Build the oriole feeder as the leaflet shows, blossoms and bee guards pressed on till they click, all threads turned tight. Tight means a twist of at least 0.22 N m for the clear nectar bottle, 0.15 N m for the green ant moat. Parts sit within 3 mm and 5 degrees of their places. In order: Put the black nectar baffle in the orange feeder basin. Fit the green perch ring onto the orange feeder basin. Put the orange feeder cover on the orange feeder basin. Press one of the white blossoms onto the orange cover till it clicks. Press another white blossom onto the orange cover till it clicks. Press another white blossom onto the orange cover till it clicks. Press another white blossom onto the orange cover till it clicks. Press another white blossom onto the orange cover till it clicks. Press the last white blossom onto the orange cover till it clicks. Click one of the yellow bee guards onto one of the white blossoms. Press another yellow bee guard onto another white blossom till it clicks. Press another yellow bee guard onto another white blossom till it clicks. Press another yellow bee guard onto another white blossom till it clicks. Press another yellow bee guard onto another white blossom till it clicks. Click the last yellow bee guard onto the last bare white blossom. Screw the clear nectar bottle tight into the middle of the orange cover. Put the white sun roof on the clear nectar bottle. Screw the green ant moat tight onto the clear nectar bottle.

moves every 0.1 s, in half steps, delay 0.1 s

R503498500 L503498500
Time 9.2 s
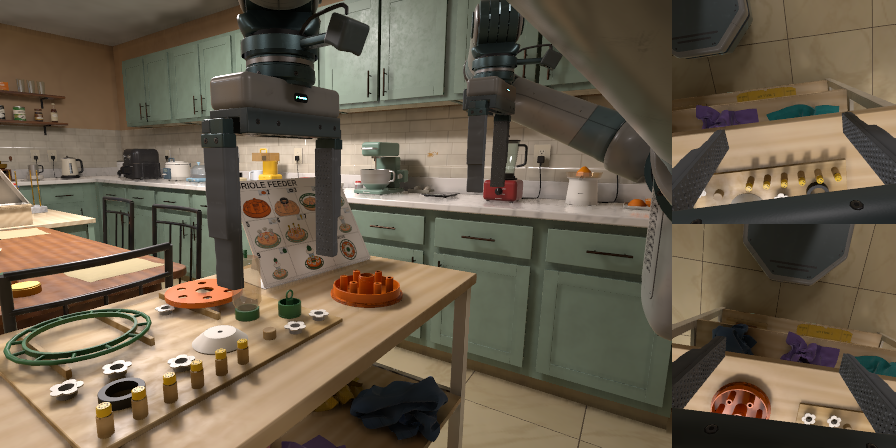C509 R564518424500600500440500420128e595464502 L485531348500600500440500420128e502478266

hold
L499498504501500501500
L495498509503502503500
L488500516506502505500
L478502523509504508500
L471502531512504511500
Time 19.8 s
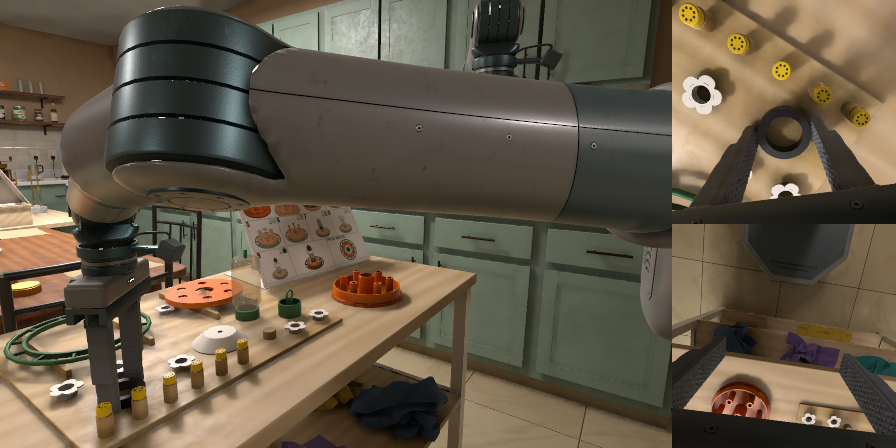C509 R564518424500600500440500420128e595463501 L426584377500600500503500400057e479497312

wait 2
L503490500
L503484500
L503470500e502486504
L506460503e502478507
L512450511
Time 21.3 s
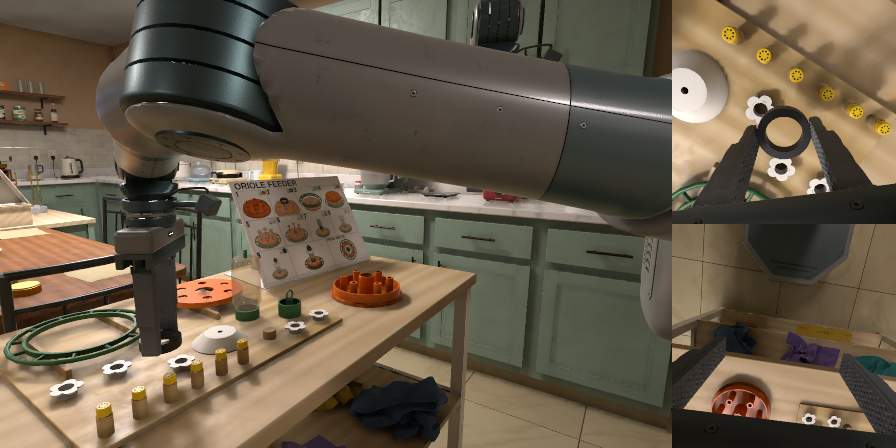C509 R564518424500600500440500420128e595463501 L435571390500600500503500400057e479489318

L512496511
hold
hold
hold
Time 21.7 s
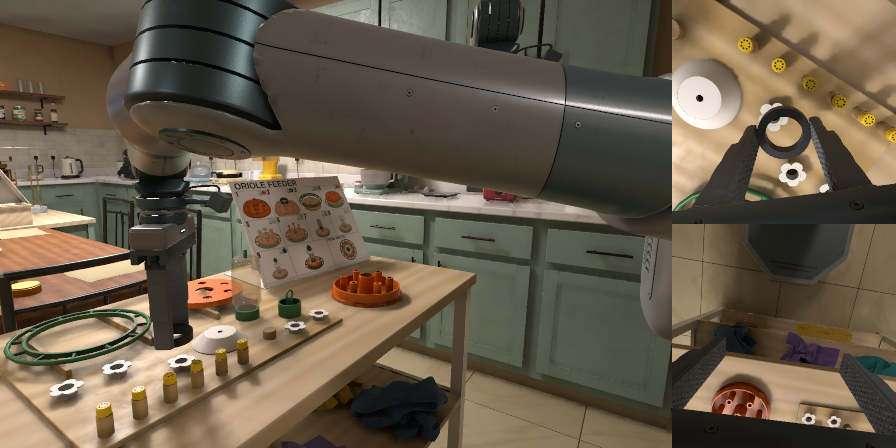C509 R564518424500600500440500420128e595463501 L437571393500600500503500400057e479489319

hold
B503506494
B508517485
B514529474
B519539465
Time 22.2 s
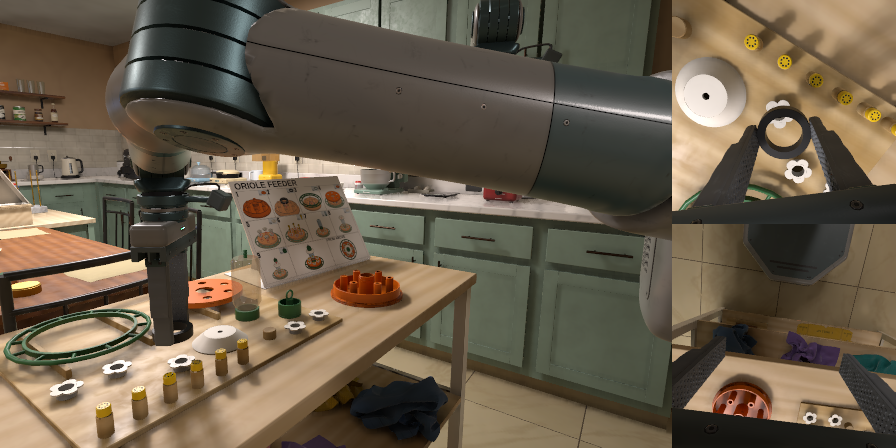C509 R564517424500600500439500421128e595463500 L436570396500600500501500400057e475489321

B524547457
B527553452
B529555450
B529555449
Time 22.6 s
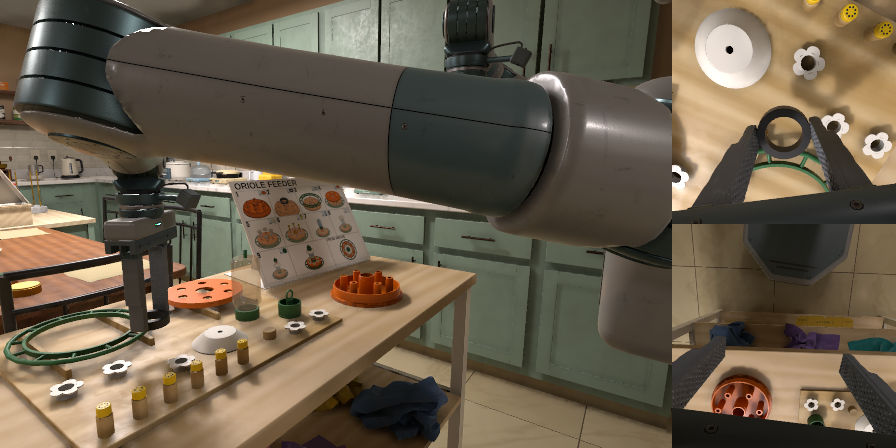C509 R551518423500600500429500429128e592464495 L421571410500600500488500401057e451489332

B528553451
B525548455
B521541462
B515531471
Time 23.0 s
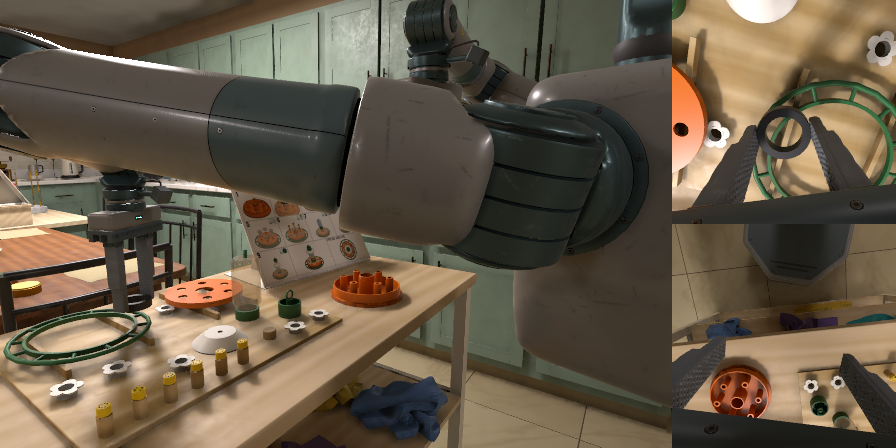C509 R536518424501600500420500440128e588464489 L405571430500600500474500403057e424489348

R508498500 B510520481
B504509492
hold
hold
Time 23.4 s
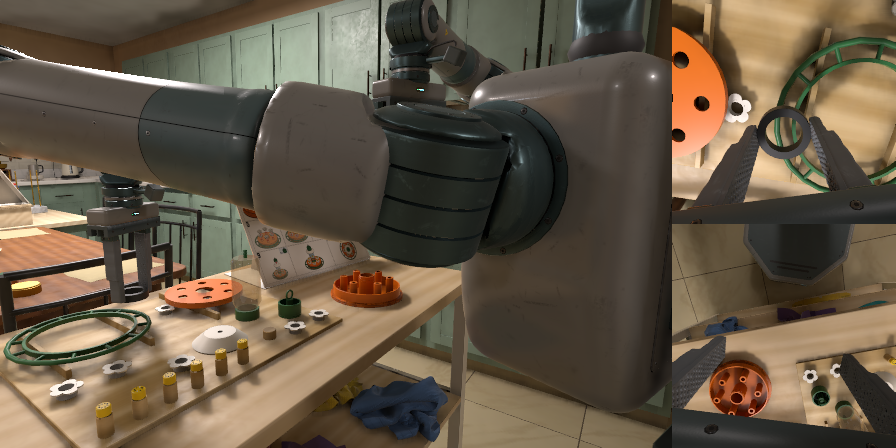C509 R530518425500600500416500445128e587463487 L400571440500600500468500405057e414489356

hold
hold
hold
hold
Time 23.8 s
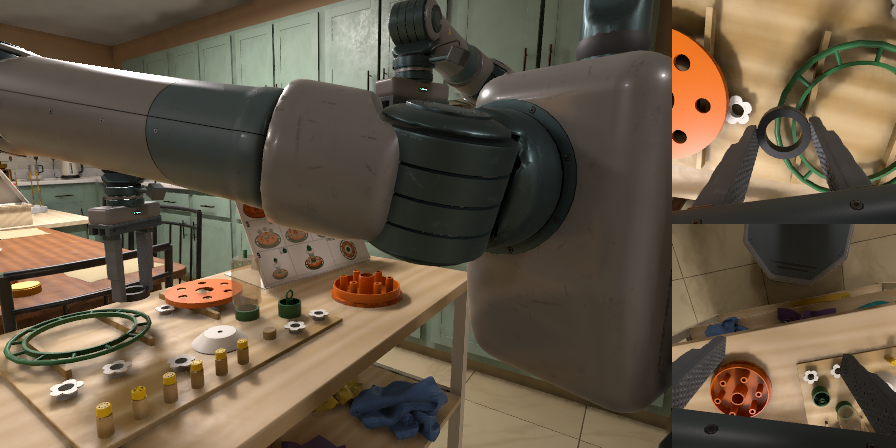C509 R531518425500600500416500445128e586464487 L401571439500600500468500405057e414489356

hold
hold
hold
hold
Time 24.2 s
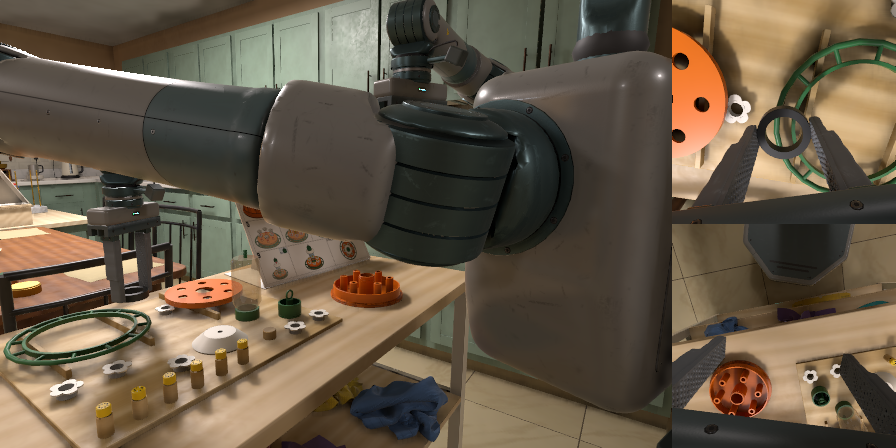C509 R531518425500600500416500445128e586464487 L401571439500600500468500405057e414489356

L510496504
L522496512
L541494527500498500500
L560492542
L583490558500496500500
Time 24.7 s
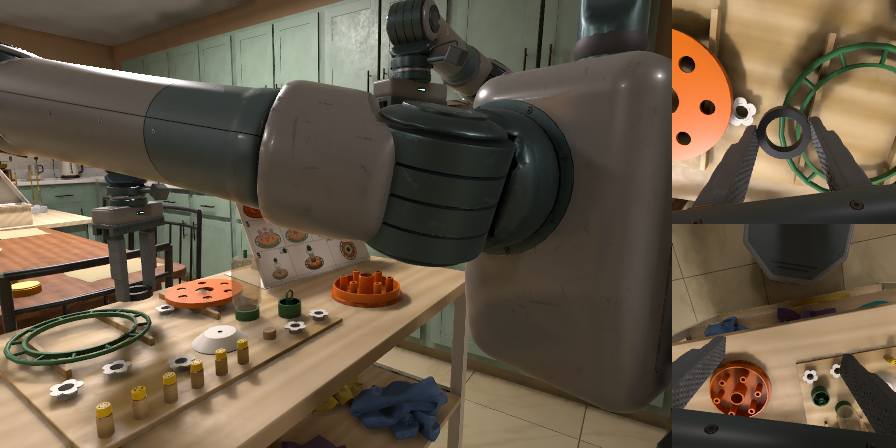C509 R530518425500600500416500445128e586464487 L403570441500600500468500405057e414489357

L602488573500496500500
L615488579500494500500e536486585
L623488582500494500500e542486590
L629488579500494500500e546484589
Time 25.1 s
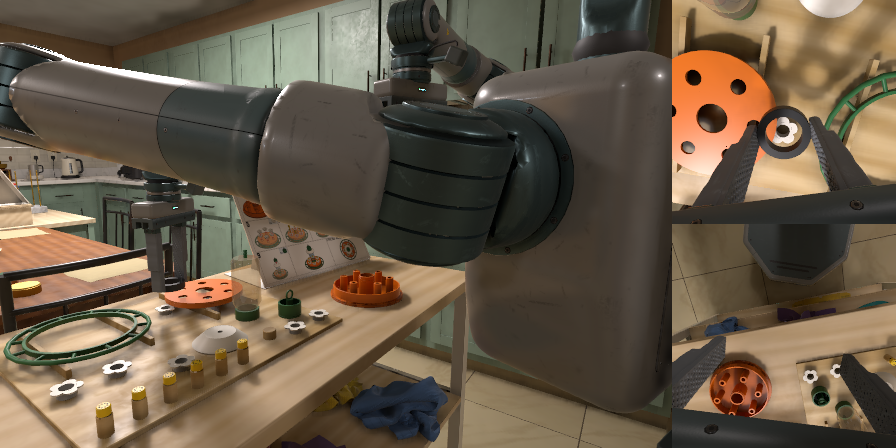C509 R531518425500600500416500445128e586464487 L417569451500600500471500404057e418487367

L634490573501494499500e547488587
L638494568503494500500
L641496563503494500500
L642496558500494500500
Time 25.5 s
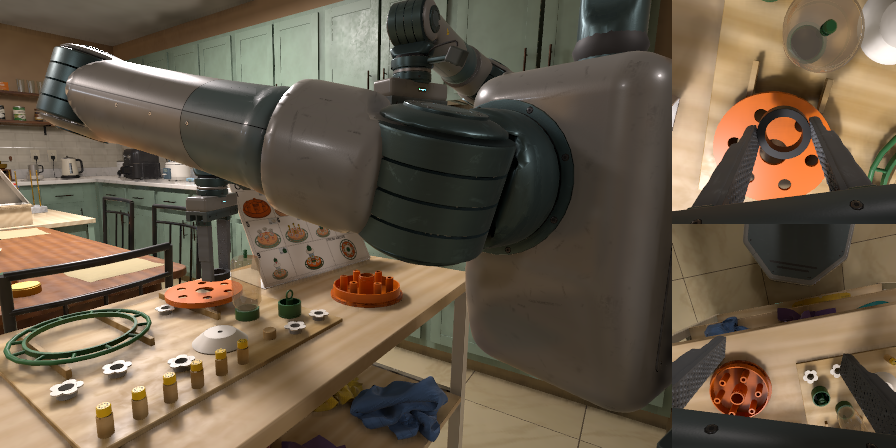C509 R531518425500600500416500445128e586463487 L438568464500600500474500403057e425484381

L644496554500494500500
L645498553500494500500e568492585
L648498550501494499500e571492582
L647498544501494499500e575492581
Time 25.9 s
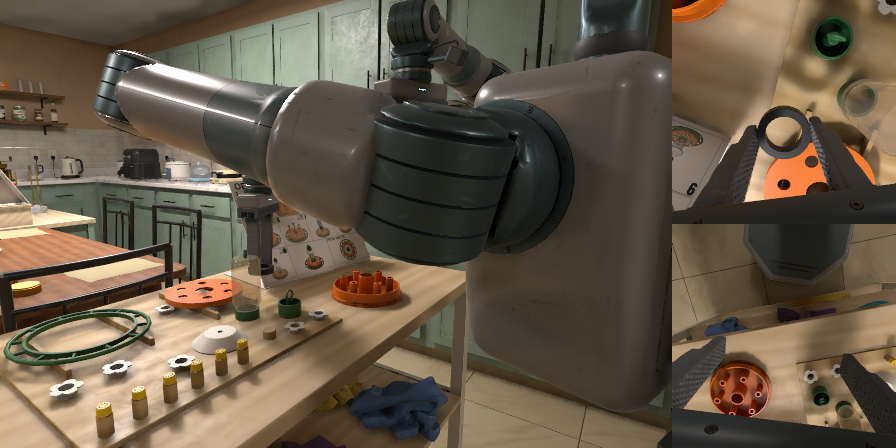C509 R531518425500600500416500445128e586463487 L461568473500600500477500403057e435483394

L649498540501494499500
L648498531501494499500
L650498527500494500500
L648500520500494500500
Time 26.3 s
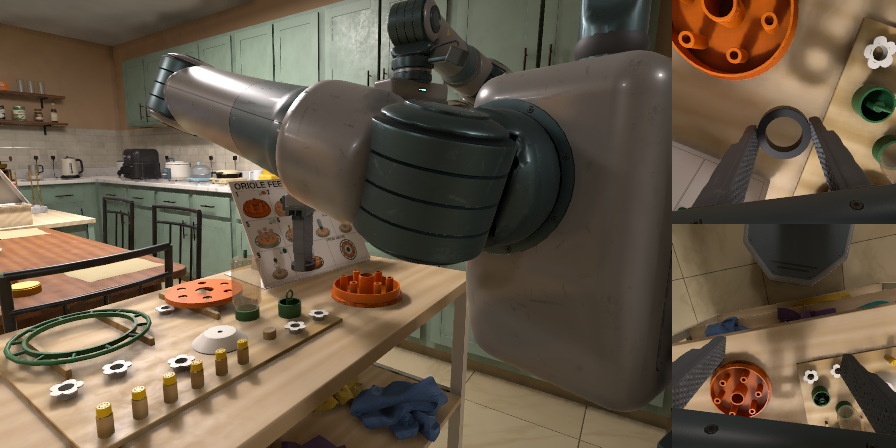C509 R531518425500600500416500445128e586463487 L484568480500600500481500402057e447481406

L644502516500494500500
L626506511
L606508509501496499500e567502543
L579512506
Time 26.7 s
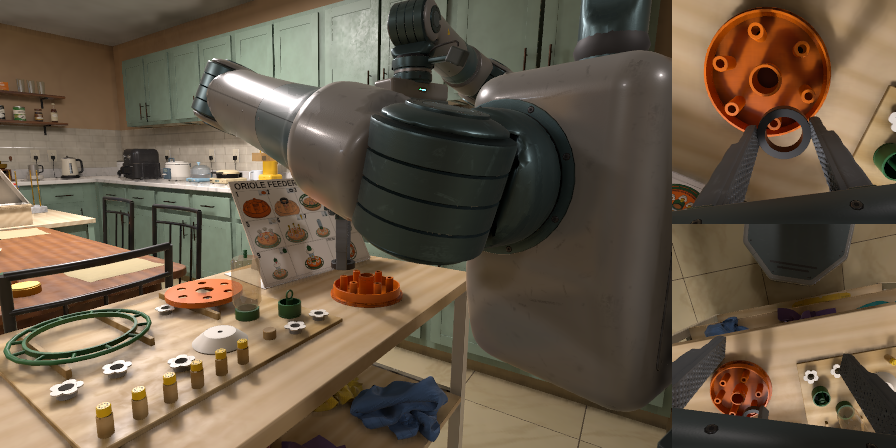C509 R531518425500600500416500445128e586463487 L507568483499600500484500401057e460481415

L552512502
L528510502
hold
hold
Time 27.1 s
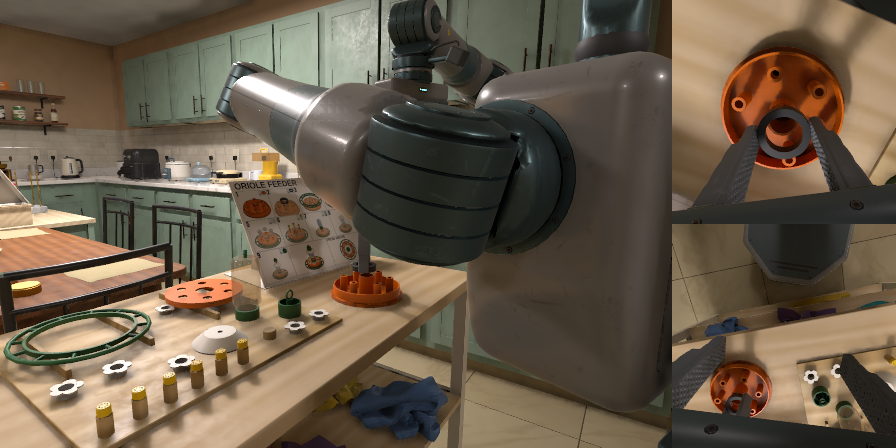C509 R531518425500600500416500445128e586464487 L518570484500600500485500401057e466481419

L500498497
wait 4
L497498497
hold
hold
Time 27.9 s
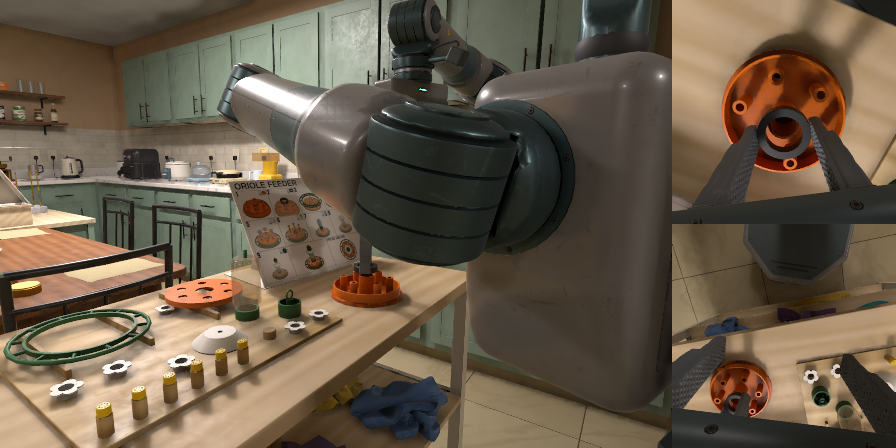C509 R531518425500600500416500445128e586464487 L518571484500600500485500401057e467481419

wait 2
L500500497
L503502497
L504504496
L506508497
